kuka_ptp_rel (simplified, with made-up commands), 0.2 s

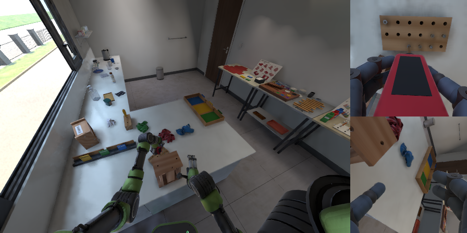R joints -28 -26 142 -5 -94 35, 414 -124 1164, 87 -3 -49, 47 -20 86, 67, tips 0 -43 146, 12 42 146, -12 41 147. L joints -11 18 78 27 -67 135, 615 74 1003, -1 0 -100, 62 -78 -1, 35, tips 0 27 144, 12 -25 146, -12 -25 146. Torso joints 827. Base. Head -6 43. Camera 115 -9 1838, 72 -7 -69, -10 -99 0

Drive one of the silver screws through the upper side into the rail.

R: GRIP(67.2)
L: GRIP(20.3)
